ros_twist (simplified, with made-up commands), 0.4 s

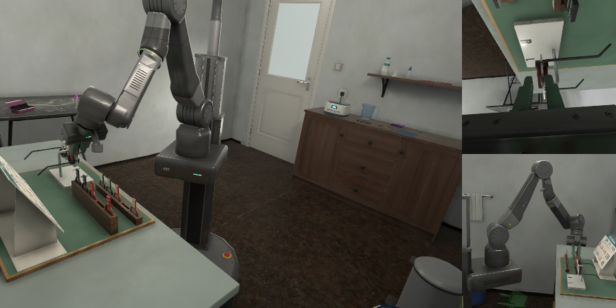R 423 -268 954, -35 -52 -78, 83 -55 0, 18. Camera 1190 300 1311, -93 -11 -35, -16 98 12

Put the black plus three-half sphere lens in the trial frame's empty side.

twist: {linear: {x: 0.015, y: 0.013, z: 0.085}, angular: {x: 0.13, y: -0.09, z: 0.00}}
gripper: {position: 0.018}
